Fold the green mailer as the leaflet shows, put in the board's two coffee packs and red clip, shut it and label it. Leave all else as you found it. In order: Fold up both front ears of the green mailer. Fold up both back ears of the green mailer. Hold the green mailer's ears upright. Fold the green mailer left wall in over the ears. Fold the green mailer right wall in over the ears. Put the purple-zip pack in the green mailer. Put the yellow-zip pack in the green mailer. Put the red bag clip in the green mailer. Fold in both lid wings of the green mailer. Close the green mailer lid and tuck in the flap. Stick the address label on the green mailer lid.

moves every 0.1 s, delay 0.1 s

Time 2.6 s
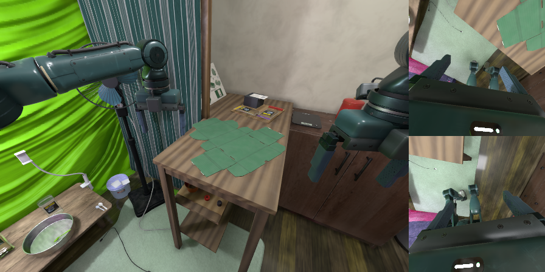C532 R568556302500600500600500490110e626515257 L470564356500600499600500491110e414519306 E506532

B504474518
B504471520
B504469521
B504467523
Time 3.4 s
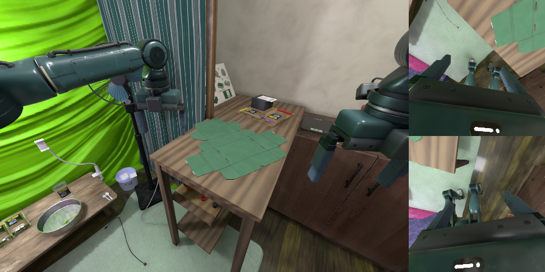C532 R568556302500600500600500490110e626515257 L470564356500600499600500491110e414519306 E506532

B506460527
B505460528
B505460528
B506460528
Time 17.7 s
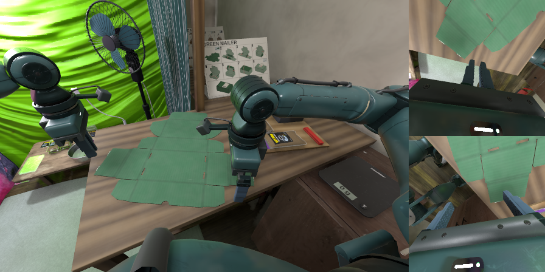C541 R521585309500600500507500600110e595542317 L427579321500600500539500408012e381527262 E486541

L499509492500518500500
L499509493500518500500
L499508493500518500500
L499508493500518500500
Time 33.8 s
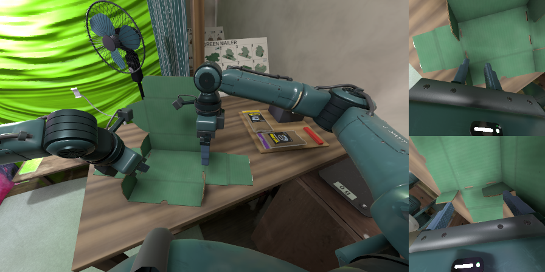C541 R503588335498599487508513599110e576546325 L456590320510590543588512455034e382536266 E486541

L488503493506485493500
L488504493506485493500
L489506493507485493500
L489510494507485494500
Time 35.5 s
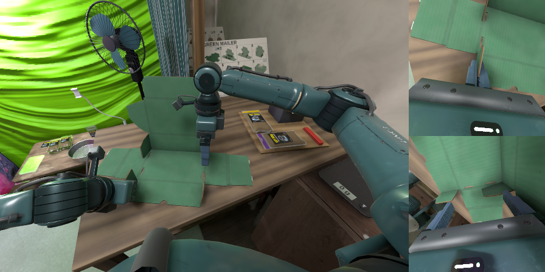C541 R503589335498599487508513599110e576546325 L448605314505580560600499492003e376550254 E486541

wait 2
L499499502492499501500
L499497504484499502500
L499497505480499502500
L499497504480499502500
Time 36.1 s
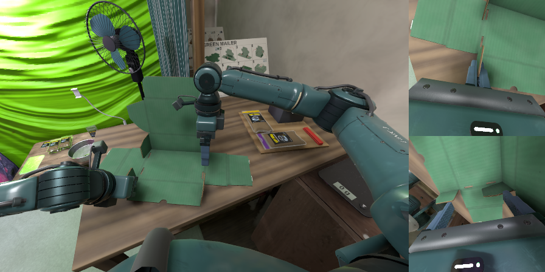C541 R503589335498599487508513599110e576546325 L448604315504586551600500492002e377548257 E486541

L500497504480499502500
L500497504479499502500
L500498505479499501500e515489522
L500498505480499501500
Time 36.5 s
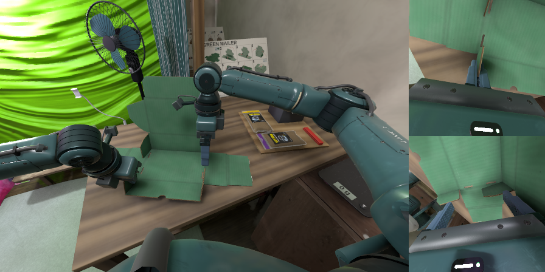C541 R503589335498599487508513599110e576546325 L448602316502597524600500492002e382543265 E486541

L500498505480500502500
L500499505479500502500
L500499505479500502500
L500500506480500502500
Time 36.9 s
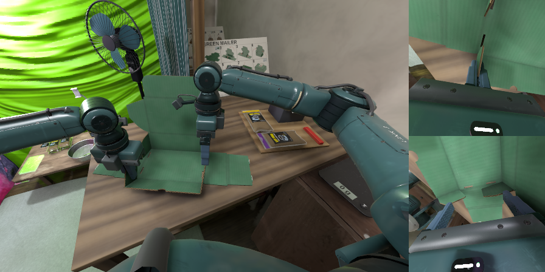C541 R503588335498599487508513599110e576546325 L448600318500600495600500492002e389540274 E486541

L500500506480500502500
L500501506480499502500
L500501505480500502500
L500502505480500502500e530501519
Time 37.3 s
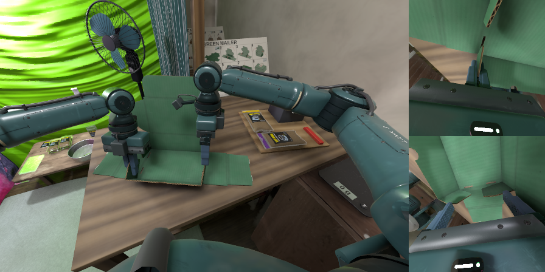C541 R503588335498599487508513599110e576546325 L448600321498594467600499493002e399541283 E486541

L500502505480500502500e534495520
R501509498497499499500 L499503506481500502500e538495520
R501512499504499499500 L499503506488500502500e528498513
R501515499510500498500 L499503505e512497505
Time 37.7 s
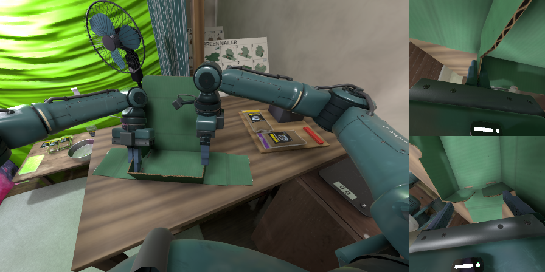C541 R503588335498599488507513599110e576546325 L449600323496581441600499493002e413541292 E486541

R500514498507500498500
L499502503501500500528
hold
hold
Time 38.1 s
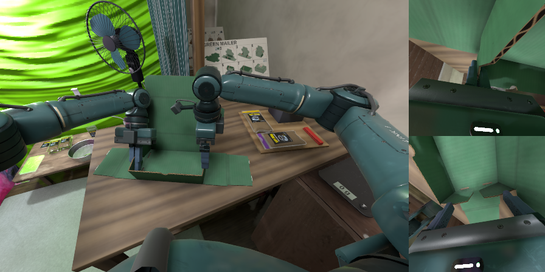C541 R503590335499600499507501600110e577546325 L448600324496578438600500493005e417540293 E486541

L500501501
hold
hold
L500499502502500500500
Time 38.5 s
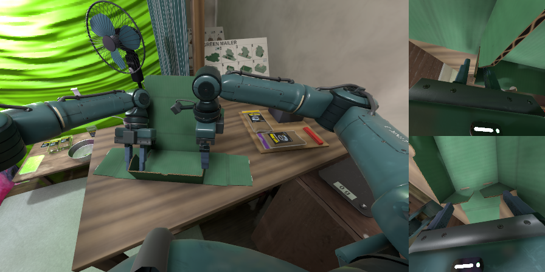C541 R503590335499600499507501600110e577546325 L448601324496579438600500493030e417540293 E486541

L500489502508500500500
L499478502514500499500
L498473502517500498500
R501510499499500500489 L495475503517500498500
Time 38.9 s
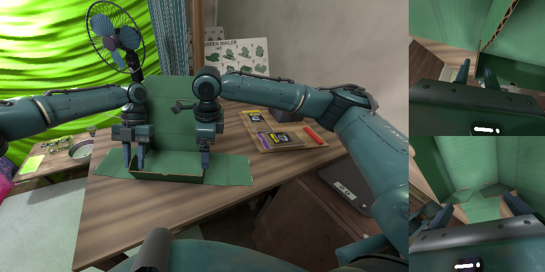C541 R503590335499600499507501600110e576546325 L448596324496585447600500493030e411536291 E486541

R501511500 L486481507517500499500
R501511501499500499480 L475489511517500499482e472484478
R501511502 L464499516517500498500
R501510502500500499489 L456507520516500498500
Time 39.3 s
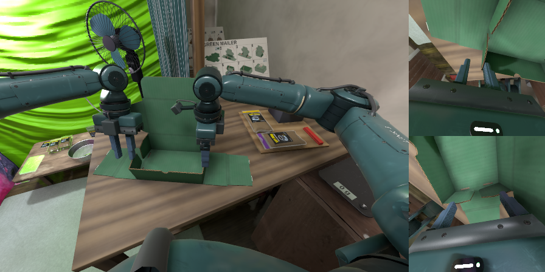C541 R503590335499600499507501600092e577546325 L443588327498596471600500493030e400527282 E486541

R501511503500500499500 L453515520513501499500
R501510502500500499500 L455519519511502499500
R501510502 L457524518508503500500
L459528518506503500500
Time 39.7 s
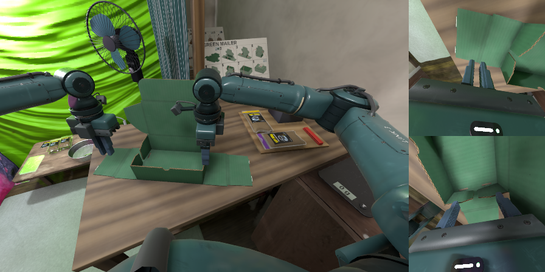C541 R503591336499600501507499600081e577546325 L424593335500600491600499491012e389530273 E486541

L460531517505504500500e494513495
L463530515505504500500
L477519510
L491507504
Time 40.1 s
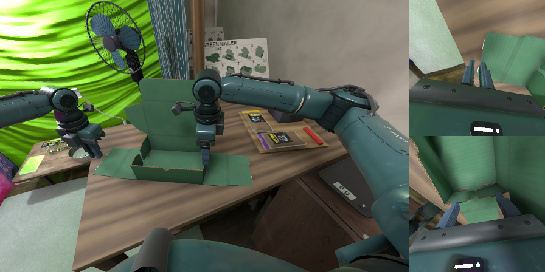C541 R503591336499600502507498600081e577546325 L407605341500600499599500486012e386536271 E486541

hold
hold
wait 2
L500502502
hold
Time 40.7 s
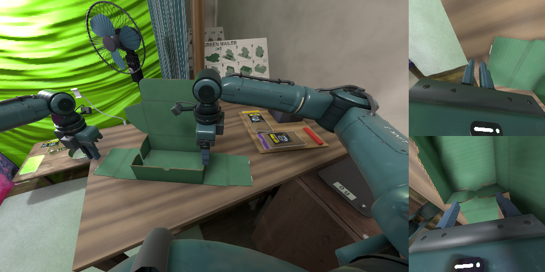C541 R503591336499600502507498600081e577546325 L405606342500600500599500485012e386537271 E486541

hold
hold
L503506501
L505510501500501500500
L504512501
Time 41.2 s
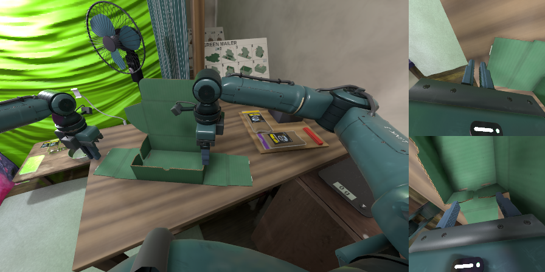C541 R503591336499600502507498600081e577546325 L405607342500600500599500485012e386538271 E486541

L503509501
L506505501
R501510500 L511505500
L511505500502500499500
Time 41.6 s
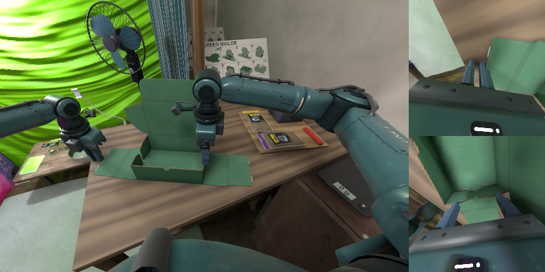C541 R503591336499600502507498600081e577546325 L407610342499600500599501485011e386539272 E486541

L508504501505500498500
L507504501510500497500
L507503501514500496500
L507503500511494497500
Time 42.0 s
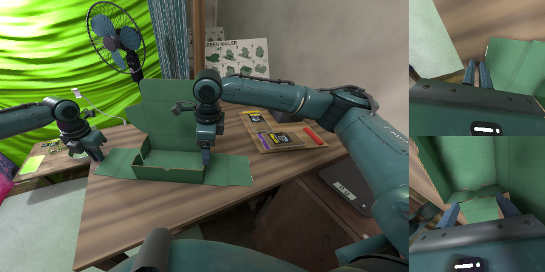C541 R503591336499600502507498600081e577546325 L408609342500600508599501486010e384539268 E486541

L507502499504488498500e496498494
L507500499499490498500e501496501
L507498500497496498500
L507494501495500499500
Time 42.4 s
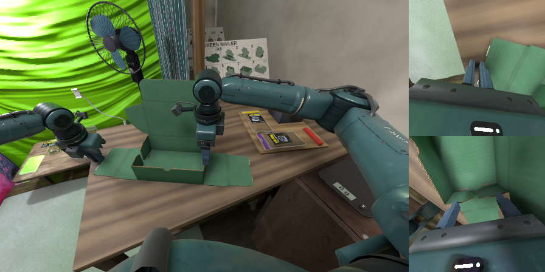C541 R503591336499600501507499600081e577546325 L408609341499598517600501498010e381538264 E486541

L508491501493502499500
L509488501490504499500
L510487502488505499500
L512485502491504499500
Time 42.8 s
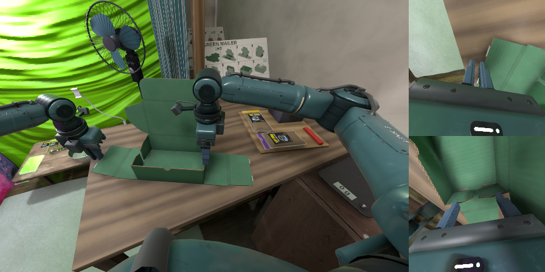C541 R503591336499600501507499600081e577546325 L409606341499600508600501496011e384536268 E486541

L514484501
L515484500
L516485500
L518487500
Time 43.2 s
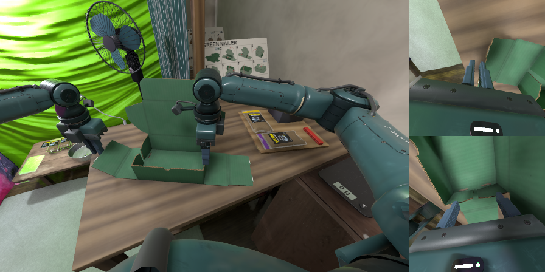C541 R503591336500600501508499600081e577546325 L412599341499600500600501493011e387534271 E486541

L521490499
L523495499e506494506
L523500499e505495504
L515502500
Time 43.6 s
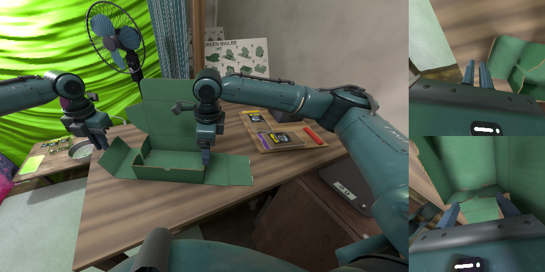C541 R503591336499600501508499600081e577546325 L420594341499600500600501493012e388531273 E486541

hold
hold
hold
L507500501499500492506
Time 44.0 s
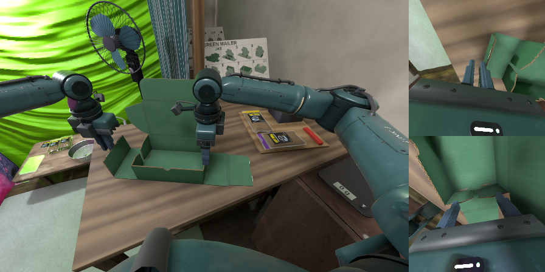C541 R503591336499600501508499600081e577546325 L423594341500600500600500492012e389531274 E486541

L513498500499500484520
L515495500499500480500
L514493500498501480522
L515495500498501480500
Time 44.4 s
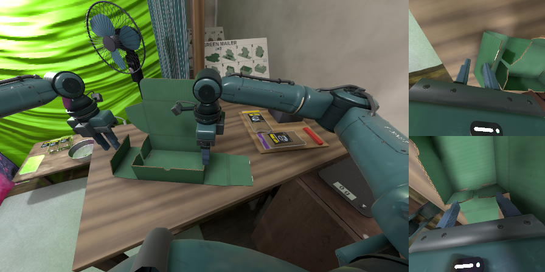C541 R503591336499600501508499600081e577546325 L428593340518598499598482493032e387534272 E486541

L517498499498500480518
L520501499498500480500
L524503499498500480500
L529503499498500481500e500515499
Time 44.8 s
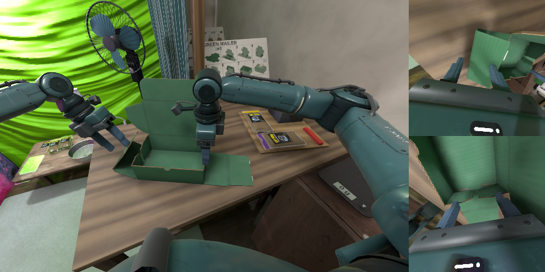C541 R503591336499600501508499600081e577546325 L435591340546589496589454493058e386540270 E486541

L531503498499500483500e501512501
L529503499500500494500
L524505499500500506500
L521505499501500513500
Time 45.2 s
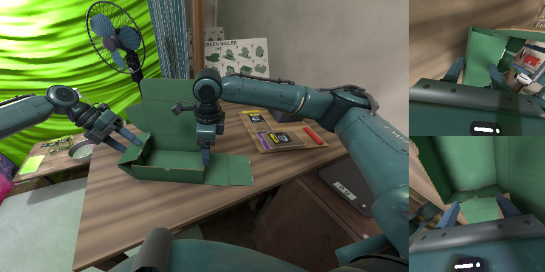C541 R503591336499600501508499600081e577546325 L447592339563577495577437494058e386545271 E486541

L517506500501500515497
L513508500501500516500
L510510500501500515494
L504512501501500515500
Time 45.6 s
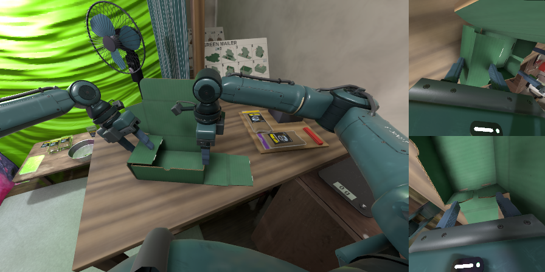C541 R503591336499600501508499600081e577546325 L454594338546589497589454493056e390539276 E486541

L500512502502500515490
L498513504506499514490
L500513506512499511491
L499513507515498510500e498490497
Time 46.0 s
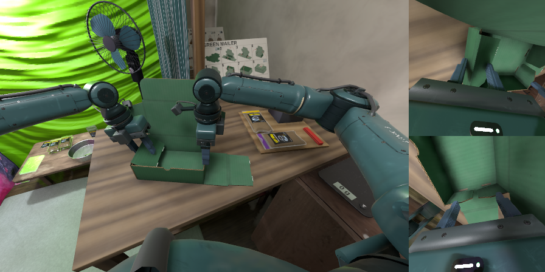C541 R503591336499600501508499600081e577546325 L454597339525597501597475492042e394535279 E486541

L499512508516498509490
L497510509516498509488
L497508509517498508490
L496508510518498506490
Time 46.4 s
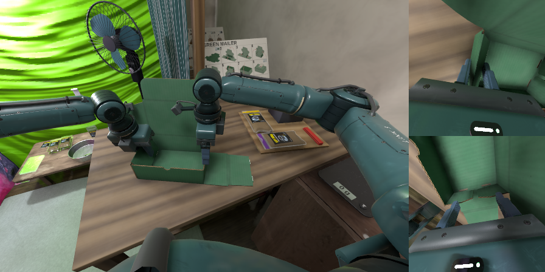C541 R503591337499600502508499600081e577546325 L453600341509597524599493491026e394531278 E486541

L495508511519499502490
L495510511519500500490
L495513511518500501492
L496514508512499503487
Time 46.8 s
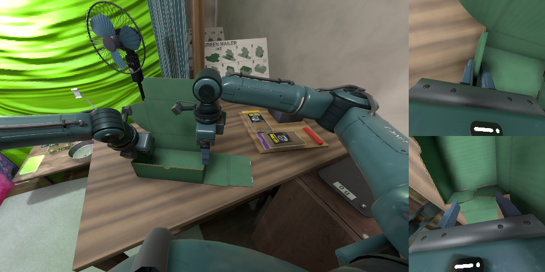C541 R503591337499600501508499600080e577546326 L451601344504587548600500491013e391531276 E486541

L496513505505499504500
L496515504502498506500
L495518504501497507500
hold
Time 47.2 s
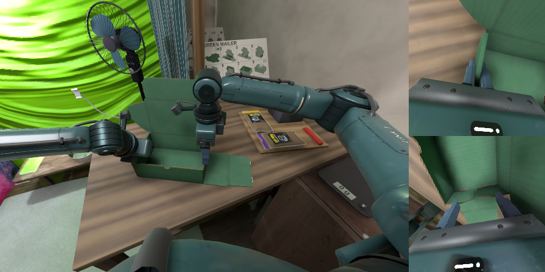C541 R503591337499600501508499600080e577546326 L451602345503582557599503489010e389533275 E486541

L495519504
L496524504499497502500e505509506
L497529503499497499500e504512505
L497529503
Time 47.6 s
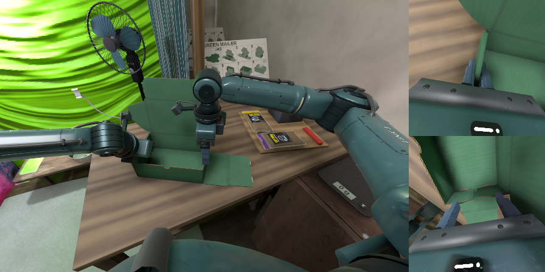C541 R503591337499600502508499600080e577546326 L451603346503581559599504489011e389534275 E486541

hold
R500502503499500500500 L500502503499500500500
hold
hold
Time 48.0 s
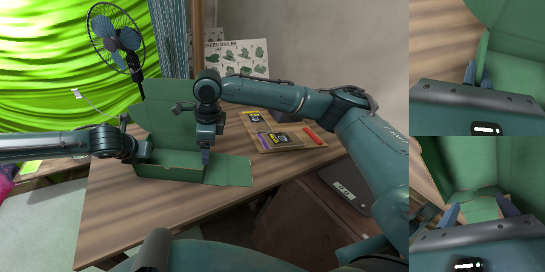C541 R503591336499600501508499600080e577546325 L451604345507581558599500489009e388534274 E486541

hold
hold
hold
L497506500500500504500
L495511500500501508500
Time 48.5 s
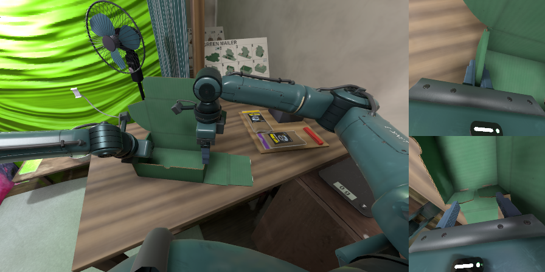C541 R503591337499600501508499600081e577546325 L451604346506581558599500489009e389534274 E486541

L494515501500500510500
L494520501500499510510
L493521501500498509505
L494519501500498508500
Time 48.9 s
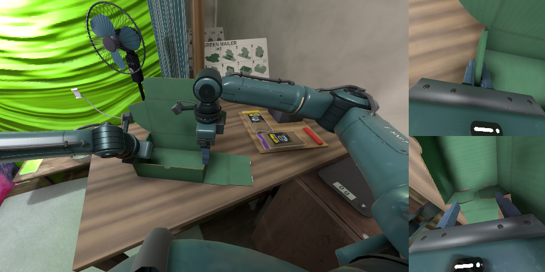C541 R503591337499600501508499600081e577546325 L451605346503581558599506487014e390534275 E486541

hold
L495517501
hold
L496515501501498502505
L498507501500498498500
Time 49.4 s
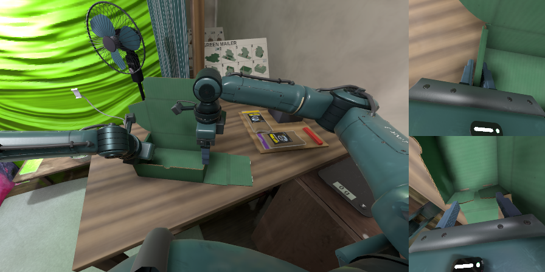C541 R503591337499600501508499600081e577546325 L450605346499582558599511487016e391534277 E486541

L500499501500498493500
L500497502e495500495
Le498498498
L500499501502500500500
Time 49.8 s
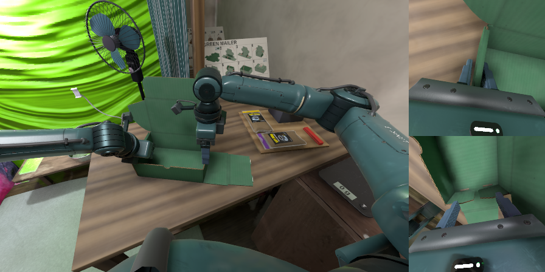C541 R503591336499600501508499600080e577546325 L451605345503583556599504488021e390534275 E486541

hold
R500501501 L499500501500500499479
R500492501 L500501500500500498500
R501483500500501500460 L501502500500501497500
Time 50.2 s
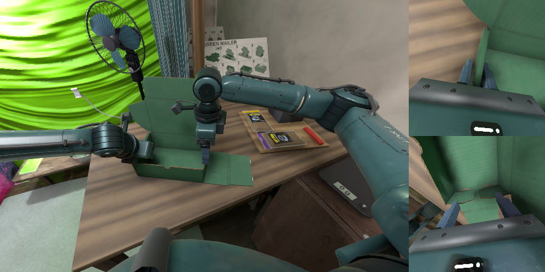C541 R503591336499600501508499600081e577546325 L451604346504582557599504488018e390533274 E486541

R505486497500508500460 L501502499500501497500
R511496494500515500460
R515502494500518500460 L500505500
R515502493500518500460 L500508500
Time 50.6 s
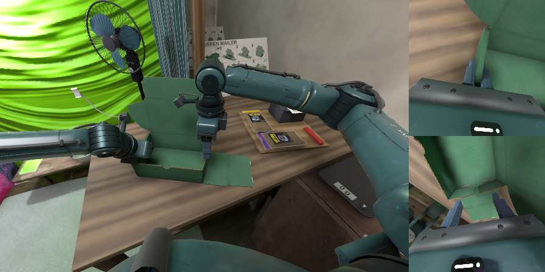C541 R505586335499600501519499598062e579544324 L451604345507582557599500488009e389534273 E486541

R514503493499518499460 L500509500
R514503494499519499468
R515503495499519499500
R516503494500518500500
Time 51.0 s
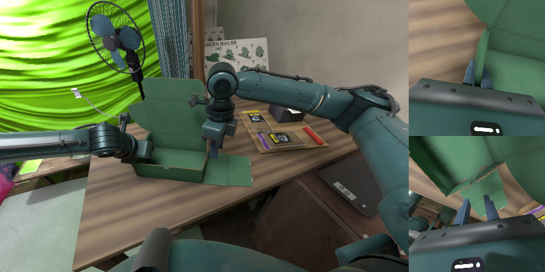C541 R511587332500600500544500590026e585545323 L451604346507582557599500488009e389534274 E486541

R517504495500518500500
R517504496500518500500
R518504497499519500500
R519504498499519500500e517497490
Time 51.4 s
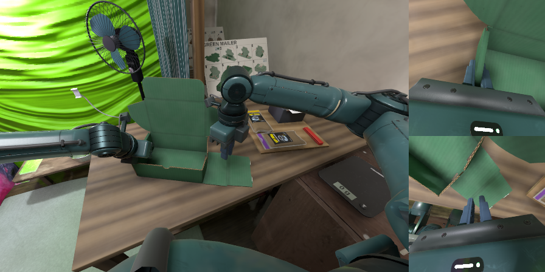C541 R518588330500600501567500575012e592546319 L451604346507582557599500488009e389534274 E486541

R520505499500518500500
R520505500500518500500
R521505500500518499500
R521505500499518499500
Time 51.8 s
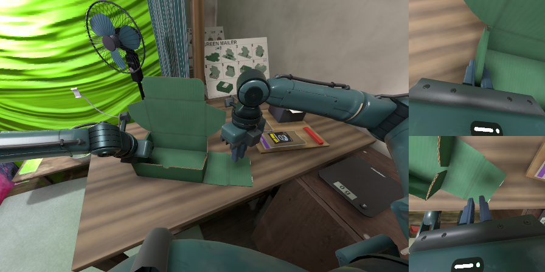C541 R527590329500600500585500553012e600545314 L451604346507582557599500488009e389534274 E486541

R522505500499518500500
R522505501500518500500
R521506501500519500500
R521507501500519500500
